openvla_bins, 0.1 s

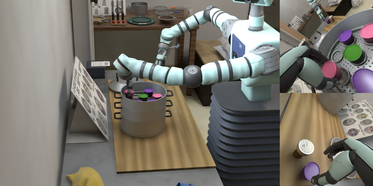R 123 -144 2354, -2 90 44, -50 38 -78, 57, tips 12 4 104, 18 73 106, 3 74 105. L -48 -4 1816, 0 90 44, -5 44 -90, 34, tips 13 -14 104, 17 -61 105, 3 -60 105. Base. Camera 999, 1 -90 -44

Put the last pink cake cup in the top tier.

128 129 130 128 124 127 180 128 128 128 128 128 128 128 128 128 128 128 128 128 128 129 60 128 128 128 128 128 128 128 128 128 128 128 128
